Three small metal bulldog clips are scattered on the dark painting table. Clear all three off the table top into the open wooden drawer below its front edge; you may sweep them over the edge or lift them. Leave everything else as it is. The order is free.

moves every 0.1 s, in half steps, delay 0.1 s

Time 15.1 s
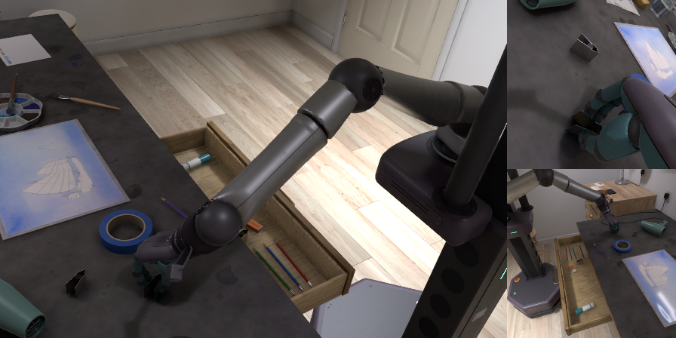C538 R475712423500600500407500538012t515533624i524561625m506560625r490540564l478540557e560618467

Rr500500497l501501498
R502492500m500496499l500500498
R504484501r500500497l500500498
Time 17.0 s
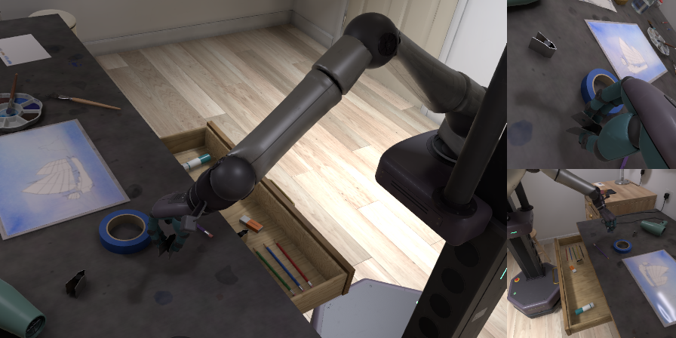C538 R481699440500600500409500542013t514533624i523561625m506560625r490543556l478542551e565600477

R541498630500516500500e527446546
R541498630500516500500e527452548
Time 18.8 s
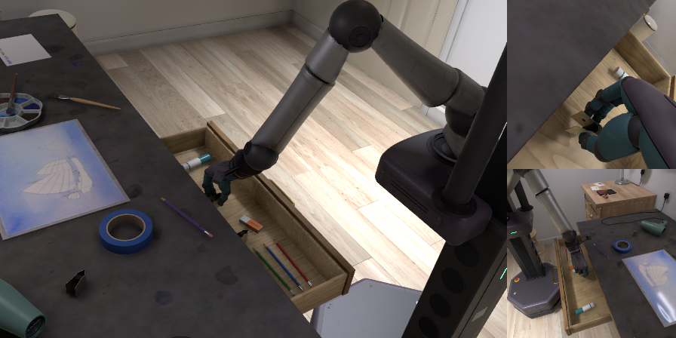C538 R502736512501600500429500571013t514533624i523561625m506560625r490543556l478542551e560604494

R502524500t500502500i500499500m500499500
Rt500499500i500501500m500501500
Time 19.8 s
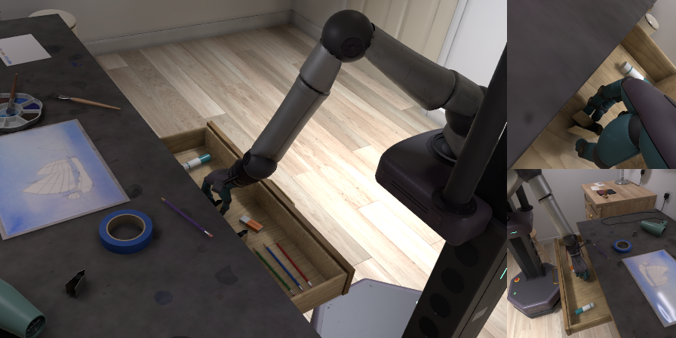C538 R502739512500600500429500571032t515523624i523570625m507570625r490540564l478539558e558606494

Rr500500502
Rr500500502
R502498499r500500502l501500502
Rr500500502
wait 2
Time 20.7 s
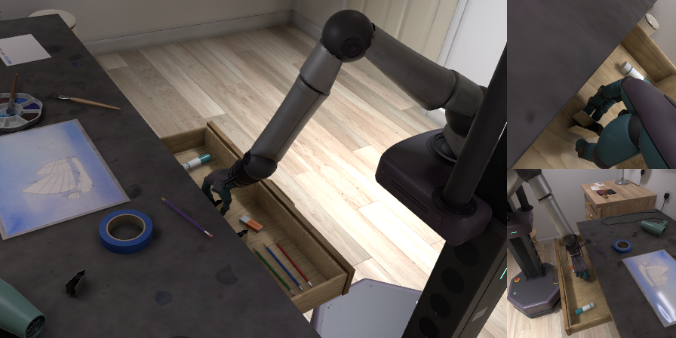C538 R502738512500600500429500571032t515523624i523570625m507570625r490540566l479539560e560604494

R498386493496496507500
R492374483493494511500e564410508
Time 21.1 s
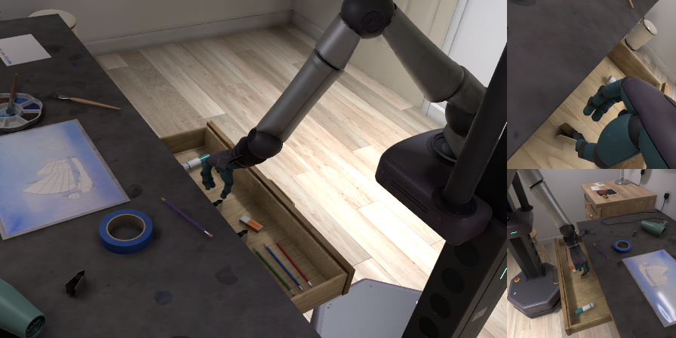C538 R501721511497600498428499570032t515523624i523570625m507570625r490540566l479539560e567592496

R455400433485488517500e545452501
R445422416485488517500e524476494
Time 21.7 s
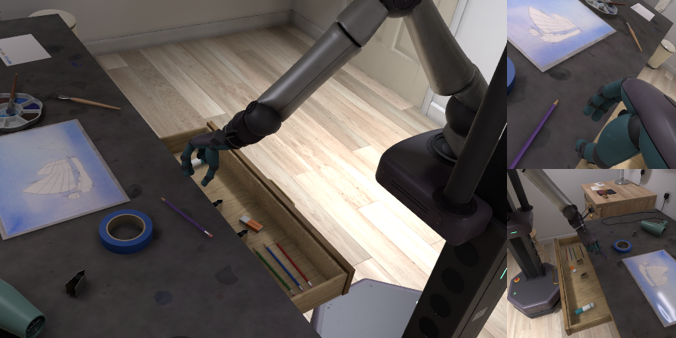C538 R486699489482597483421496562032t515523624i523570625m507570625r490540566l479539560e574584493

R427496390483486516500
R425500392483486516500
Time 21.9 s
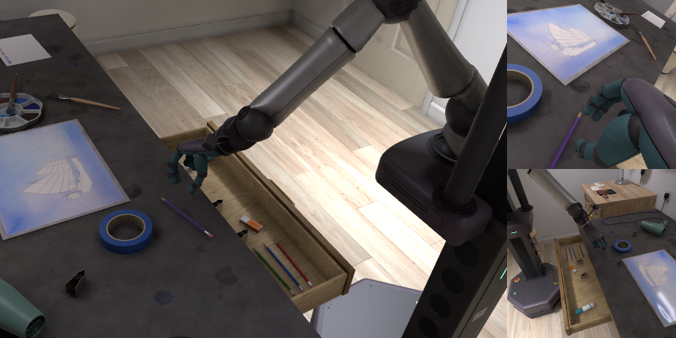C538 R481699482479596480420495560032t515523624i523570625m507570625r490540566l479539560e573585492

R427500392483486516500
R427502392483488516500
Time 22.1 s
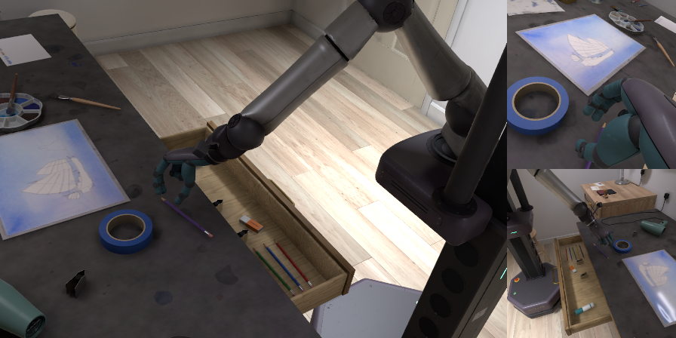C538 R474699472476593474418494556032t515523624i523570625m507570625r490540566l479539560e570589490

R427500392483488516500e464560462
R425502392483488516500
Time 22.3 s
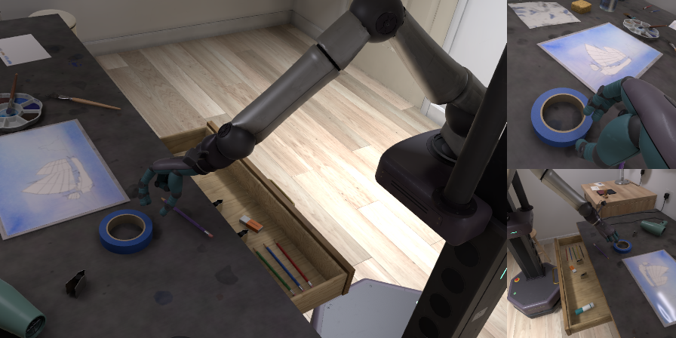C538 R466699460472590467415493553032t515523624i523570625m507570625r490540566l479539560e565596486

R425502392483488516500
R428502395484488514500
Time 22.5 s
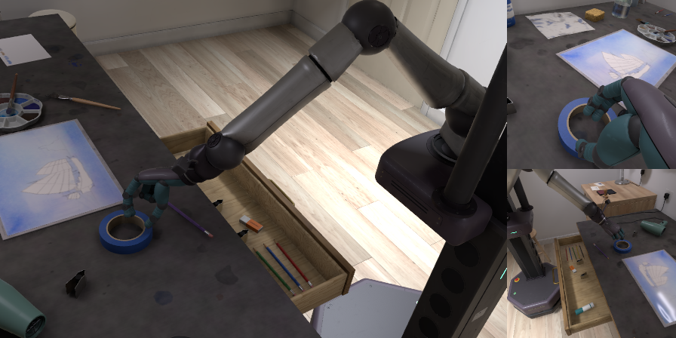C538 R459699450469587462414491550032t515523624i523570625m507570625r490540566l479539560e562602483

R432500402486490513500
R444498420490492508500
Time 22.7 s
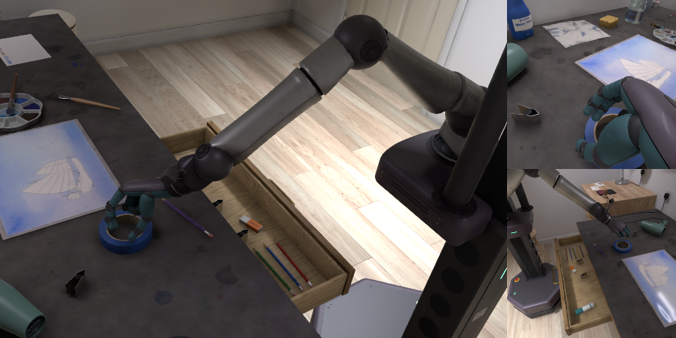C538 R453699441467584457412490547032t515523624i523570625m507570625r490540566l479539560e559609481

R459498442495496505500
R477498469
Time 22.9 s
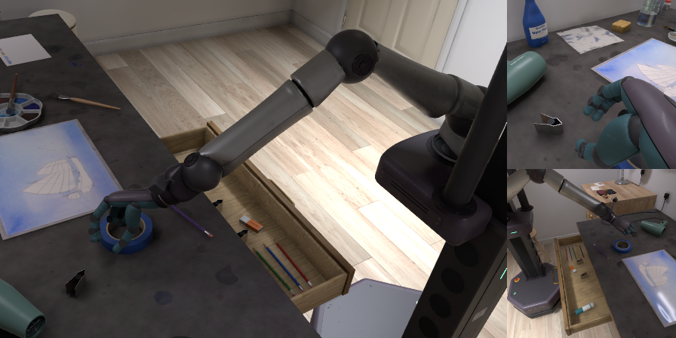C538 R448699434467582454411490545032t515523624i523570625m507570625r490540566l479539560e557614480

R491498487
hold
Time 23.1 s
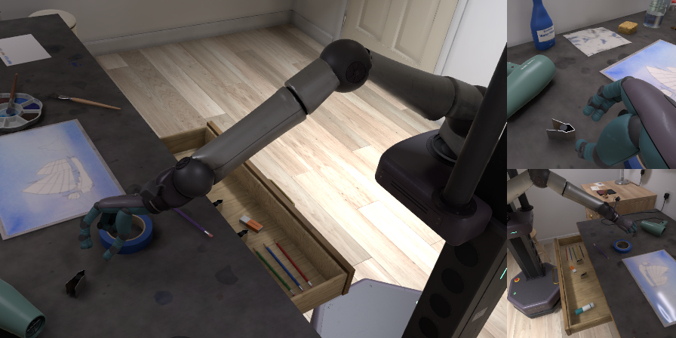C538 R446700431467582453411490545032t515523624i523570625m507570625r490540566l479539560e557616480

hold
hold
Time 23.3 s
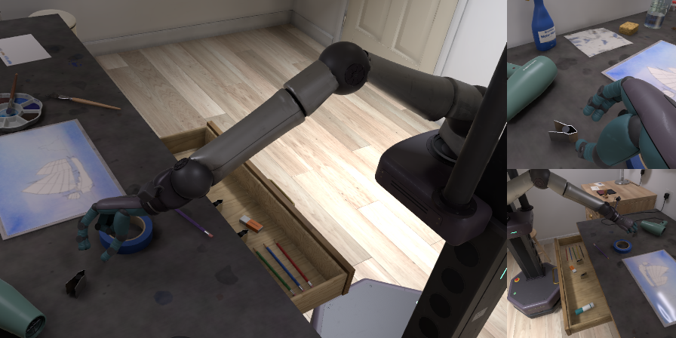C538 R446699431466582453412489545032t515523624i523570625m507570625r490540566l479539560e556616480

R491516487500494500500
R480534472500488500500
R471554461500486500500
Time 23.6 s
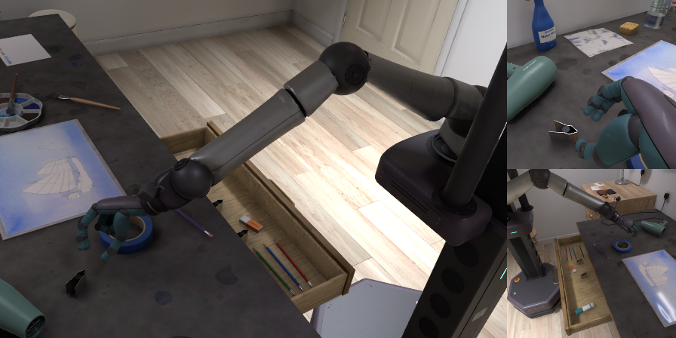C538 R445701430467582453411489544032t515523624i523570625m507570625r490540566l479539560e555621480

R471558460500488502500t500505500i500495500m500494500
R479550468t500511500i500489500m500488500
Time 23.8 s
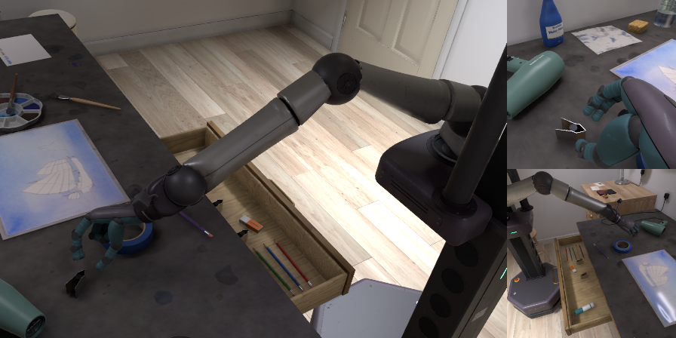C538 R443704427469582452409490541032t515523624i523570625m507570625r490540566l479539560e554625481

R488538476t500511500i500489500
R495520486t500503499i500499499m500499499
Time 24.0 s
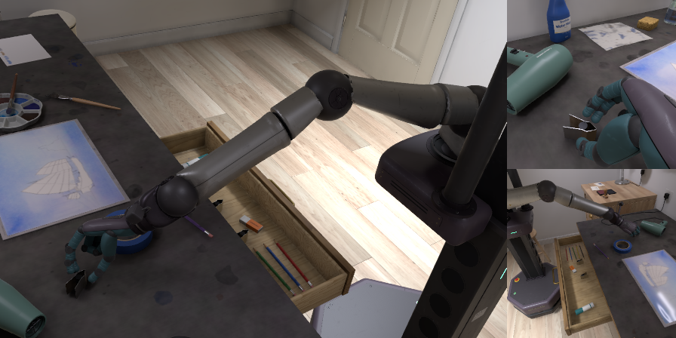C538 R440710423470582451408489538018t515530624i524563625m507562626r490540566l479539560e552636479

R500510494t501506498i500498499m499498498r500500498l500500498
Rt501510497i499496499m499496498r500500497
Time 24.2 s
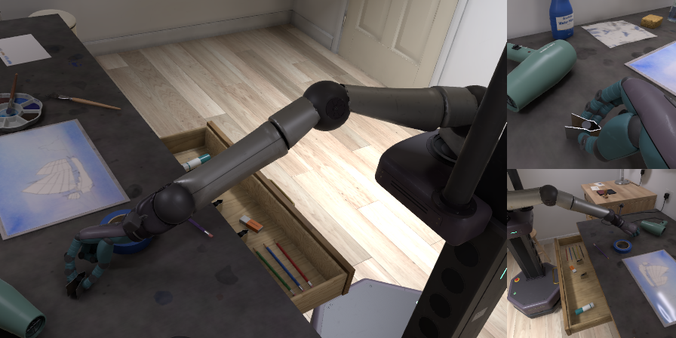C538 R439712422470582451408489538015t515532624i524562625m507562625r490540566l479539560e552638479

Ri499495499l501500497
Rr500500497
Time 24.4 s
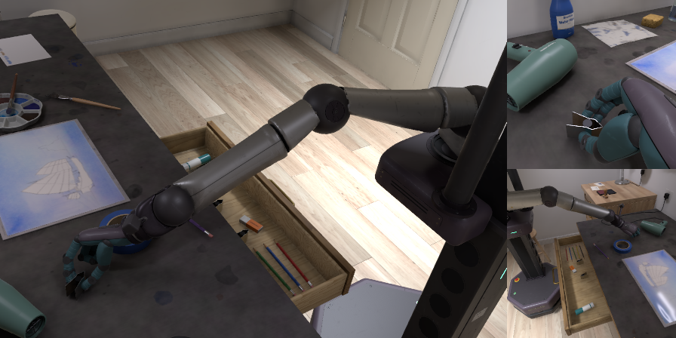C538 R439712422470581450408489538012t515534623i523561625m506560625r490540564l479539557e552638478

R504498501i500495499m500495499r500500497l501500498
R504492501l500500498
R504484501t500509498r500500497l500500498
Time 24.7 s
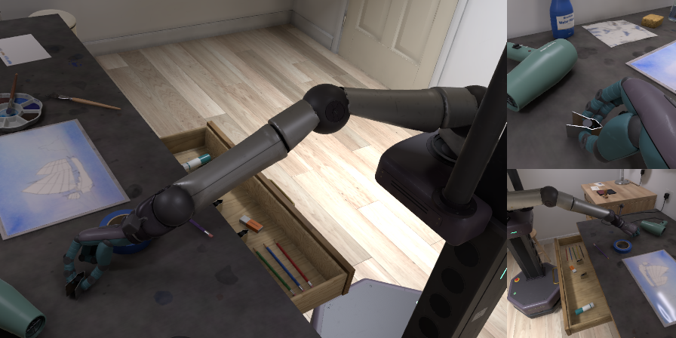C538 R439712422470581450408489538012t515534623i523561625m506560625r490540562l479539556e552638478

R506462501
R509442506r500500497l500501498
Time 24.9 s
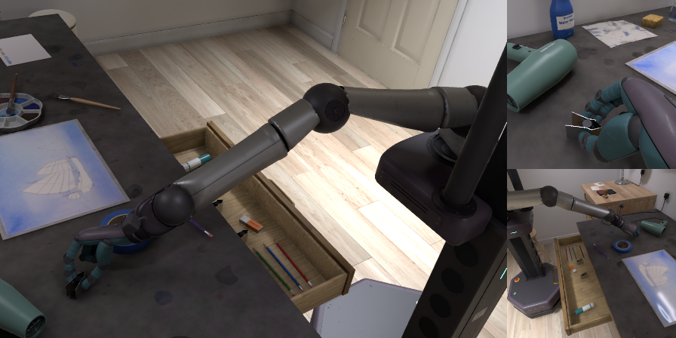C538 R439712422470581450408489538012t515533624i524560625m506560625r491540560l479540555e552638479

R513428512
R518434517
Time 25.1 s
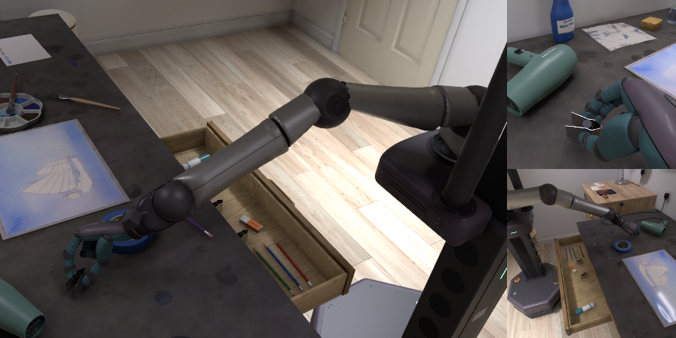C538 R440706423470581450408489538012t515534624i524560625m506560625r491540559l479540553e552631481

R517454515m500495498r499501498l500501498
hold
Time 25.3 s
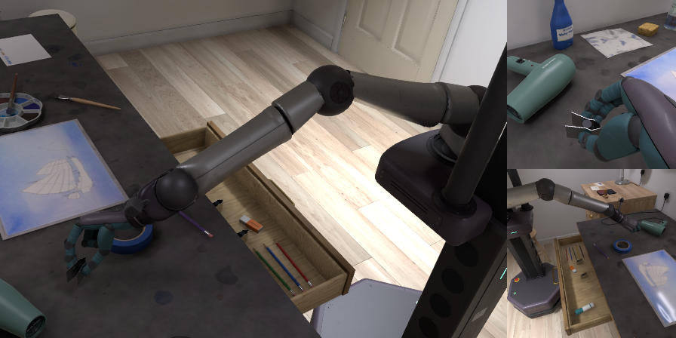C538 R441702424470581450408489538012t515534624i524560625m506560625r491540558l479540553e553628481

hold
Rr500502499l500501499
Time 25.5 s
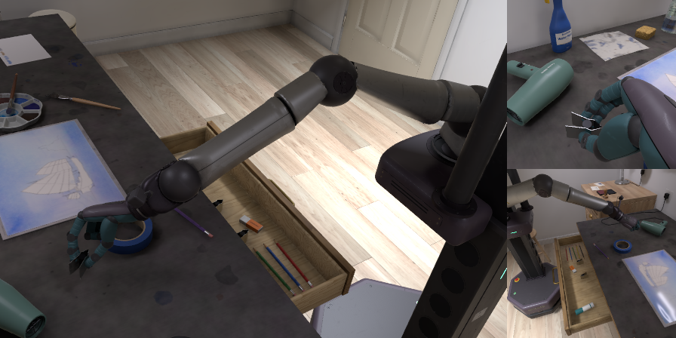C538 R442699425470581450408489538012t515534624i524560625m506560625r490541556l478541551e553624483

hold
R505498503
R513498522500502500500e506480501
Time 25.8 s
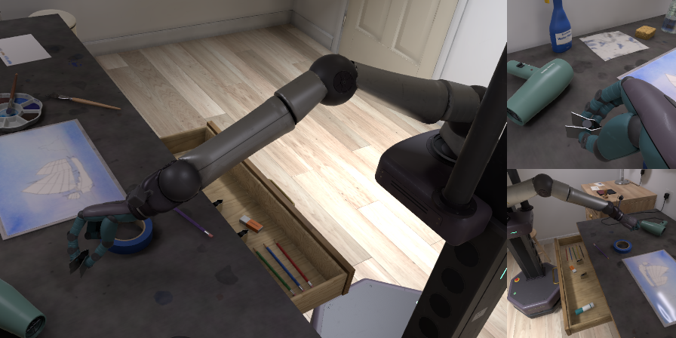C538 R442699425470581450408489538012t515534624i524560625m506560625r490542556l478542551e553624483

R525498546500506500500t501508498i499497499m500496498e515452498
R542498579500514500500t501507498e529422485
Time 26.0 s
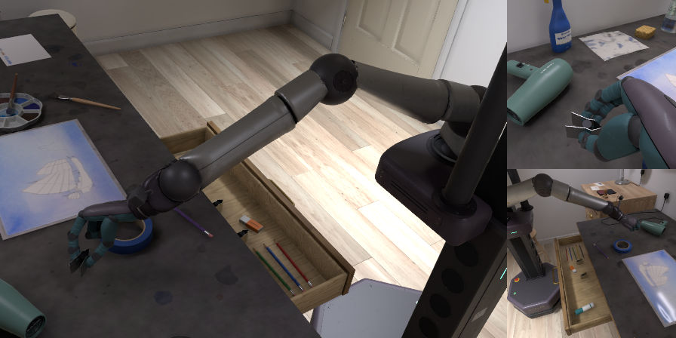C538 R442699426470581450408489538012t515534624i524560625m506560625r490543556l478542551e554624483

R554498603500526500500
R562498621500536500500
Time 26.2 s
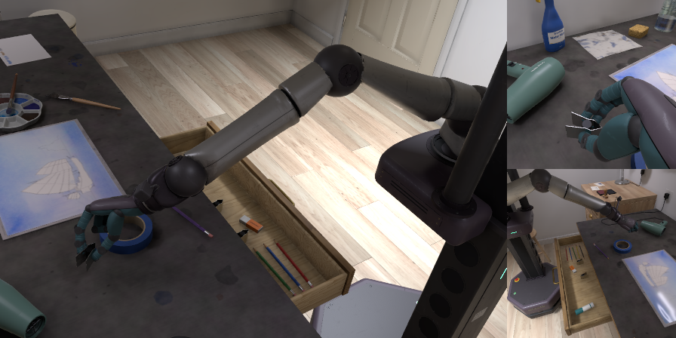C538 R446699433467581452410489542012t515533624i524561625m507560625r490543556l478542551e558613481

R563498626500542500500m499497499
R564498628500544500500
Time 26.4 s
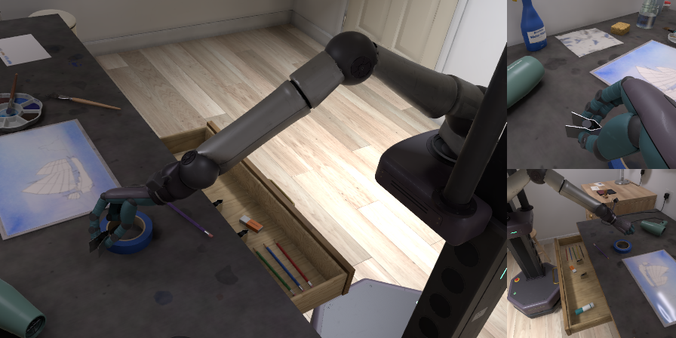C538 R449699441464581455414489549012t515533624i523561625m507560625r490543556l478542551e560609479

R562498628500544500500
R563500626500544500500
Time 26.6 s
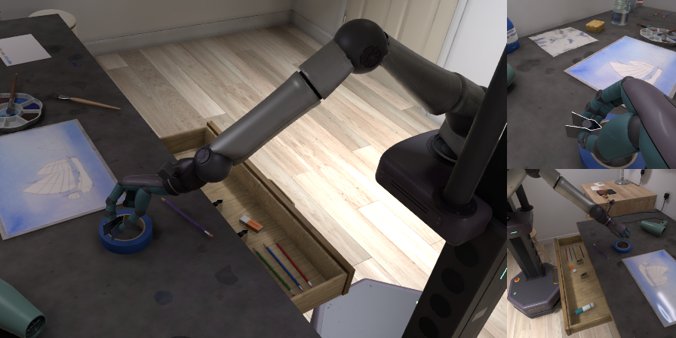C538 R454699452458581460421489560012t515533624i523561625m506560625r490543556l478542551e562603480

R563500624500544500500
R563500624500544500500
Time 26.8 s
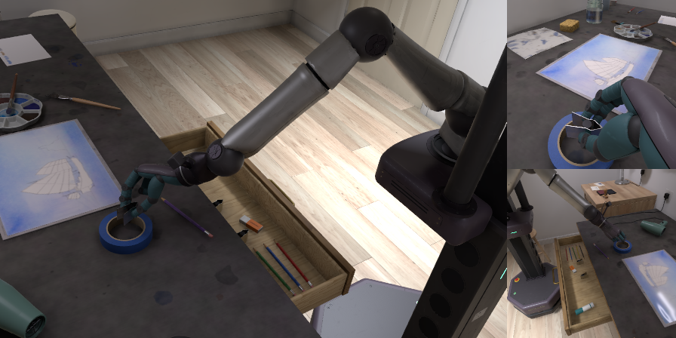C538 R460699466452581467431489572012t515533624i523561625m506560625r490543556l478542551e565597484

R561498623500544500500
R561500623500544498500
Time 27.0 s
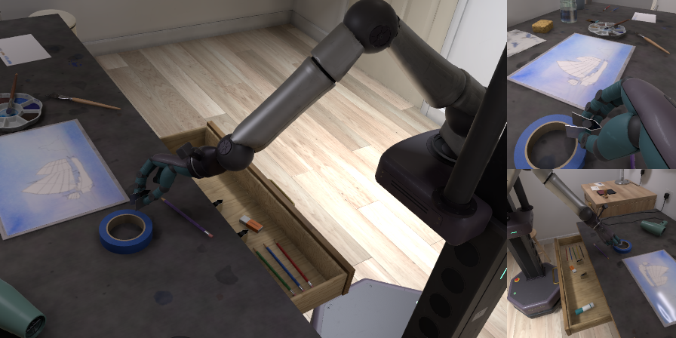C538 R464699474449581471439489578012t515533624i523561625m506560625r490543556l478542551e566596485

R561500623500544498500
R561500623500544500500
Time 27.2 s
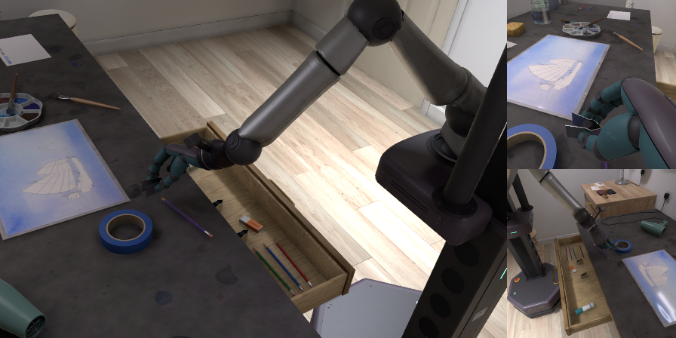C538 R470699488445581480452489587012t515533624i523561625m506560625r490543556l478542551e568592489

R559502623500542500500e510486519
R560508621500542500500e504492517
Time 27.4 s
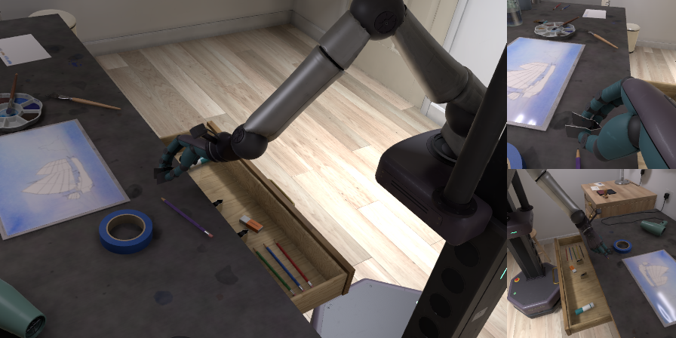C538 R474699496444581485461489591012t515533624i523561625m506560625r490543556l478542551e568591490

R558516618500544500500e496502517
R556538611500544500500e482520520
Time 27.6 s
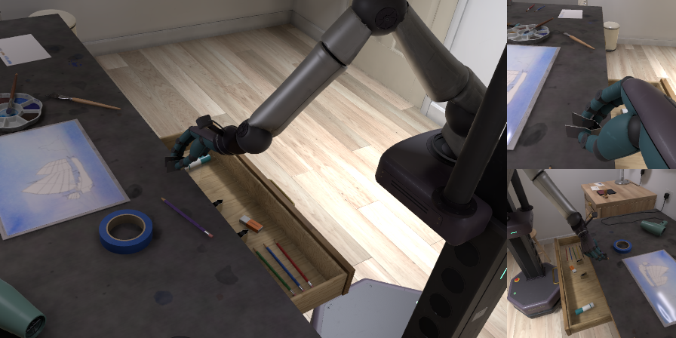C538 R479699507442581492473490596012t515533624i523561625m506560625r490543556l478542551e569590491

R549560606500544500500e468540519
R542588585500542498500e453566513
